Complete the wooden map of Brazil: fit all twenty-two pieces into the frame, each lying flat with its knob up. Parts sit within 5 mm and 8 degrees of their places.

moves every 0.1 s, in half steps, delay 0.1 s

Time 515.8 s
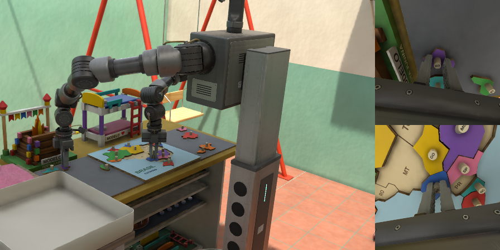C519 R474700713501600500599499512011e500604761 L382702680501600500553499415021e413591644

hold
hold
hold
R502492501 L500492500
R502480501 L500478500
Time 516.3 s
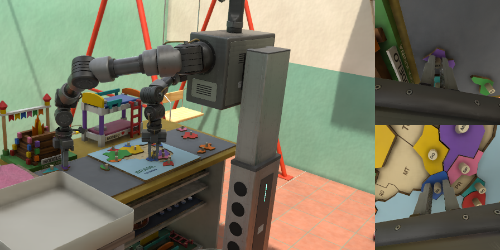C519 R474700713501600500599499512021e500604761 L383701680501600500553499415010e413591644

R502468501 L502462501
R502458501 L504450501500496500500
R507458506 L509452505500488500500
R519470513500498500500 L520466510500478500500e497474487
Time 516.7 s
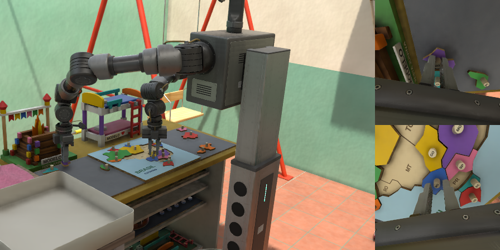C519 R475693714501600500599499512021e499600764 L383694680500600500554500416010e412585641

R534482521 L535482518500468500500
R546490529e509486544 L551490526500464500500
R553494535500498500500e507478543 L560494531501462498500
R559494536e510480546 L562494531501462498500
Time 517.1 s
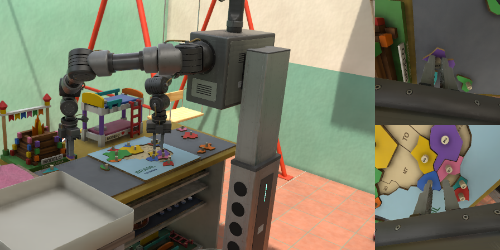C519 R482690718500600500599500513021e500597772 L391690684500600500571500430010e412584639

R559494536e515488545 L563494529500462500500
R559496536500498500500e519496546 L563496529500462500500
R556498538e521502545 L562496531500462500500
R557498536500498500500e522502543 L562498531501460498500
